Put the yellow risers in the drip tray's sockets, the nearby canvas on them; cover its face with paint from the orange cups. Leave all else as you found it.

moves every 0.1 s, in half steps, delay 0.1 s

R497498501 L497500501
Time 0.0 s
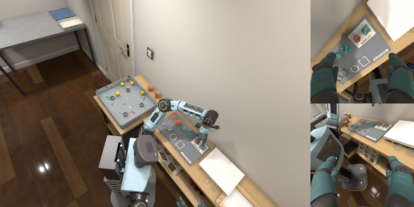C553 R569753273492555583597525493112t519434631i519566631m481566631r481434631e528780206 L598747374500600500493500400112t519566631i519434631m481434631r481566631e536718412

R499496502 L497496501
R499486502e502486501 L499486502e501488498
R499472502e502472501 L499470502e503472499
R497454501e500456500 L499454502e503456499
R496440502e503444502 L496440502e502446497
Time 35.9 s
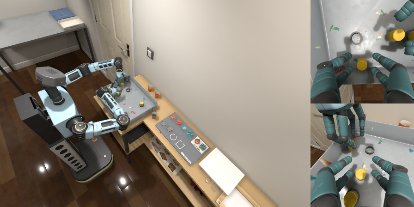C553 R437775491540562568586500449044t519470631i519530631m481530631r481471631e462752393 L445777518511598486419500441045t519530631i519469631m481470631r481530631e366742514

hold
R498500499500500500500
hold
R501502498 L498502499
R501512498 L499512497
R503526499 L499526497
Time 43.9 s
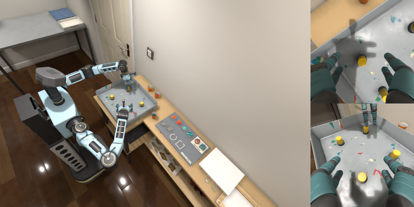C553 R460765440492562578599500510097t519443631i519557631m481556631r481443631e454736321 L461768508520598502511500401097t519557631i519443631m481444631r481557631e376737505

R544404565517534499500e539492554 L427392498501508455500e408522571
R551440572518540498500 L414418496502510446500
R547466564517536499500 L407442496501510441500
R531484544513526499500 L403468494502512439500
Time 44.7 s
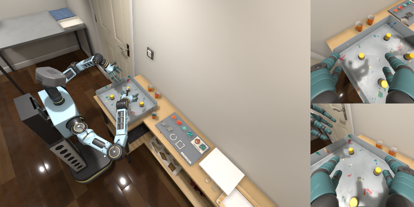C553 R470746454513552584599500485100t519442631i519558631m481558631r481442631e462735333 L439746508570572499500498400100t519558631i519442631m481442631r481558631e339750523

L439502491502508461500
L462502492500506474500
L480502494
hold
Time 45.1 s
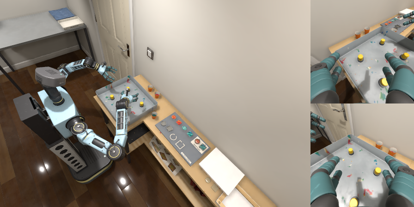C553 R470746454513552585599500485100t519442631i519558631m481558631r481442631e462735333 L428746507585553497496500400100t519558631i519442631m481442631r481558631e316754523

hold
hold
hold
hold
hold
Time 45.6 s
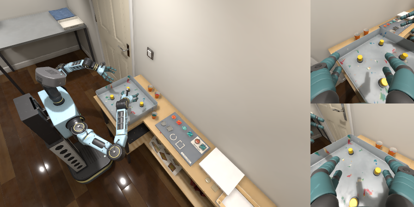C553 R470746454513552584599500485100t519442631i519558631m481558631r481442631e462735333 L428746506586551496495500400100t519558631i519442631m481442631r481558631e314754522

L499500497
hold
L499500497
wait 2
B500498500
B499491499
B499482499
B498472498
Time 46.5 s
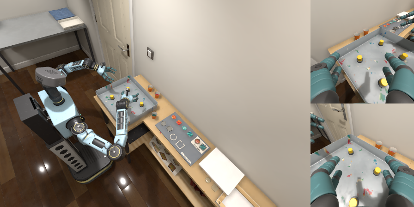C553 R471746453514552584599499485100t519442631i519558631m481558631r481442631e462735332 L428746506586551496495499400100t519558631i519442631m481442631r481558631e315754521

B497463498
B497455497
B497449497
B496443496
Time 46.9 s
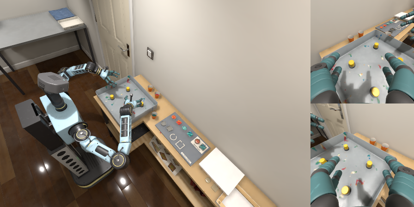C553 R478746442514552584599500484100t519442631i519558631m481558631r481442631e470735318 L436746495586551495495500400100t519558631i519442631m481442631r481558631e325754509

B495438496
B495434496
B495432496
B495431495
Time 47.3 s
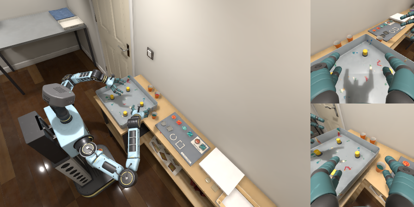C553 R495746416515552584598499483100t519442631i519558631m481558631r481442631e485735295 L454746469586551494493500400100t519558631i519442631m481442631r481558631e341754487

B495431495
B495433496
R498498499 B496437496
B496442496
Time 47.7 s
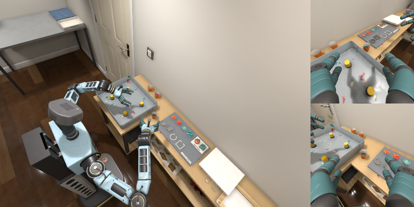C553 R511746393516552584598500482100t519442631i519558631m481558631r481442631e500735269 L470746446586551493492500400100t519558631i519442631m481442631r481558631e359754463

B496447496
B497453497
B497461498
B498470498
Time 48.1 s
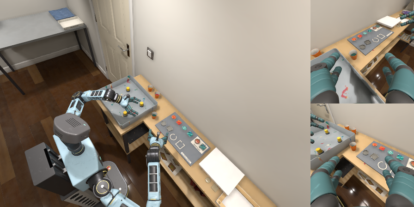C553 R527746368517552584598500480100t519442631i519558631m481558631r481442631e512735248 L486746422585551492491500400100t519558631i519442631m481442631r481558631e373754444

B499479498
B499488499
B500495500
B504495500
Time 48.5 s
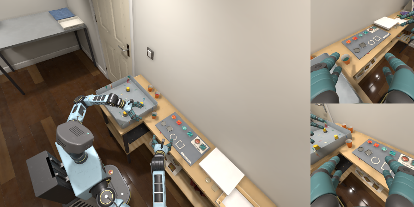C553 R532746359517552584598500480100t519442631i519558631m481558631r481442631e517735239 L492746414585551492491500400100t519558631i519442631m481442631r481558631e379754435

B509488500
B514480499
B519472499
B523466498
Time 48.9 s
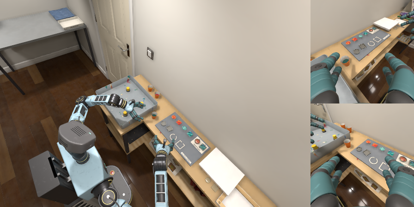C553 R537746359518552584598499480100t519442631i519558631m481558631r481442631e523735237 L497746413586551492490499400100t519558631i519442631m481442631r481558631e385754434

R501500496 B527460498
B530456498
B533451498
B536448498
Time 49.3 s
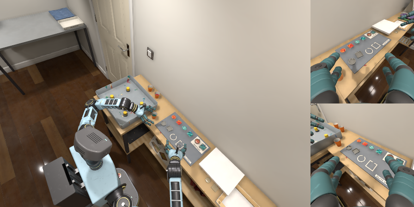C553 R556746350518552584598499479100t519442631i519558631m481558631r481442631e541735230 L517746405586551491490500401100t519558631i519442631m481442631r481558631e405754427

B538445498
B539443497
B539441497
B539442497
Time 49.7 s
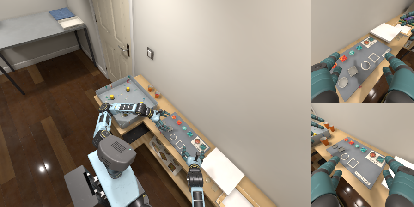C553 R584746340519552583598500479100t519442631i519558631m481558631r481442631e568735219 L545746395585551491489500401100t519558631i519442631m481442631r481558631e432754418

B539443498
B538444498
B536447498
B534451497
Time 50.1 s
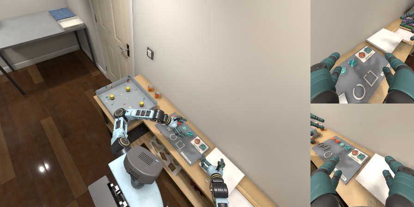C553 R609746329519552583598500478100t519442631i519558631m481558631r481442631e595735208 L570746385585551490489500401100t519558631i519442631m481442631r481558631e461754407

B531455497
B528459498
B524465499
B519472499
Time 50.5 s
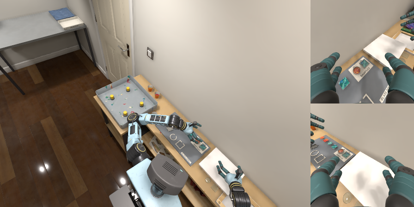C553 R633746319520552583597500477100t519442631i519558631m481558631r481442631e617735199 L595746375585551489488500401100t519558631i519442631m481442631r481558631e485754399

B514479499
B510486499
B505493500
hold
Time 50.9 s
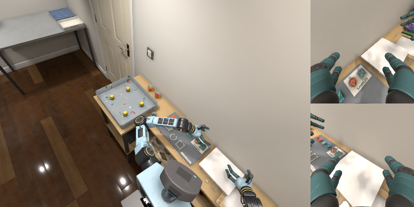C553 R647746314520552583597500477100t519442631i519558631m481558631r481442631e628735194 L609746369585551489487500401100t519558631i519442631m481442631r481558631e496754395

hold
hold
hold
hold
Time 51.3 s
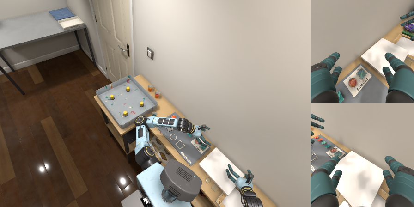C553 R647746314520552583597499477100t519442631i519558631m481558631r481442631e629735194 L608746370585551489487500401100t519558631i519442631m481442631r481558631e497754395

hold
hold
R498498499500498500500 L498498499500502500500
R504500493498490499500 L503498492501510503500
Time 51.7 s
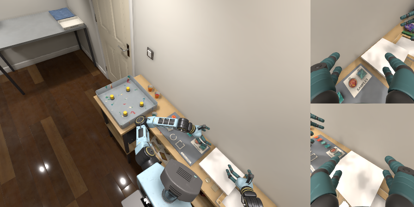C553 R647746314520552583597500477100t519442631i519558631m481558631r481442631e629735194 L609746370585551489487500401100t519558631i519442631m481442631r481558631e497754395

R513500487494478498500 L508498484504522505500
R524500478489464498500 L516498475506536509500
R532498473488452497500 L521498468508548513500
R536496471487444498500 L527498463509556515500
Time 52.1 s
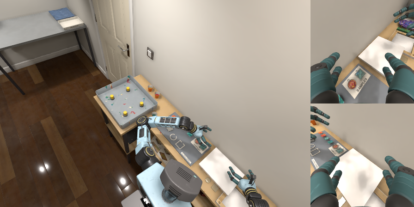C553 R649747312510555583599498489100t519442631i519558631m481558631r481442631e629735194 L610746367581554480475501403100t519558631i519442631m481442631r481558631e500754395

R537496469487440498500 L527502458509560515500
R537496469488438497500 L529510457509562515500
R535498468488438497500 L527526455509562515500
R534510470488438497500 L525556459509558515500
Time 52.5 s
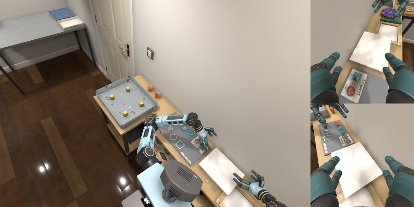C553 R655747307485561577598498521100t519442631i519558631m481558631r481442631e631736198 L615748361566562459446502416100t519558631i519442631m481442631r481558631e513755394

R534528470486438496500 L521586464508552513500
R532560473486442496500 L515610474505538511500
R528590475488450497500 L509618482504526508500
R519610482489462498500 L504606491
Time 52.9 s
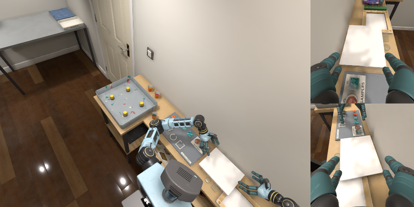C553 R661752302462567564586499552100t519442631i519558631m481558631r481442631e636737208 L618761355548568446425500434100t519558631i519442631m481442631r481558631e523757391

R510618488492476497500e505528525 L501586496502506501500
R503604492 L497554498
R501584496 L497528498
R498554496498498499500
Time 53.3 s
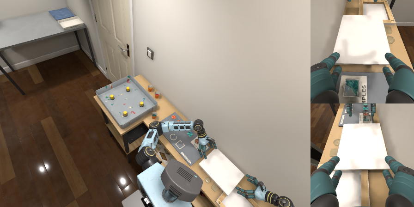C553 R663768300455569557578500563100t519442631i519558631m481558631r481442631e637742213 L619773354545569444422500437100t519558631i519442631m481442631r481558631e522762389

hold
hold
hold
R497500501 L497498501
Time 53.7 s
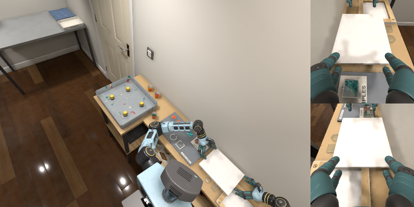C553 R663775300454569556577500563100t519442631i519558631m481558631r481442631e637744212 L618775354545569444422500437100t519558631i519442631m481442631r481558631e521763389

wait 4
L497498501
hold
hold
R498510499 L500512500
R499524502 L501524498500498500500
R499538502 L501538496
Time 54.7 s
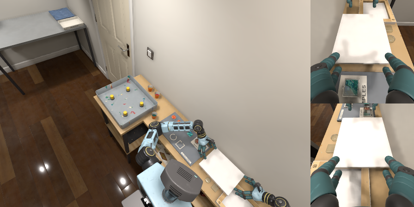C553 R663775300454569556577500563100t519442631i519558631m481558631r481442631e637744212 L618775354546569444422500437100t519558631i519442631m481442631r481558631e521763389

R495542504 L502542494
R494538506 L503538492
R491528506501498498500 L504530491
R489518510 L507518490
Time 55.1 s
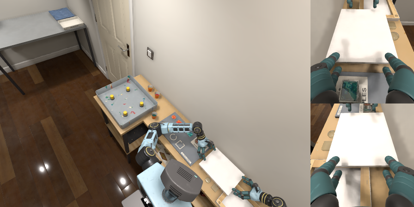C553 R663781301454569556577500563100t519442631i519558631m481558631r481442631e636746213 L619781353546569445423500436100t519558631i519442631m481442631r481558631e520765388

R488508511 L508508488
R488502511 L508502488
R489500510 L508500488
R490498508 L507498490
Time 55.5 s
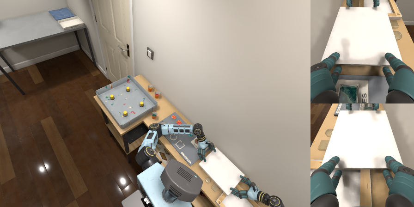C553 R661784302454569555577500564100t519442631i519558631m481558631r481442631e636747213 L621784352546569445423500436100t519558631i519442631m481442631r481558631e522766387

R490496508 L504496491
R488484507 L500484488
R485468505 L497468486
R479448503502500501500 L493448486r500499501
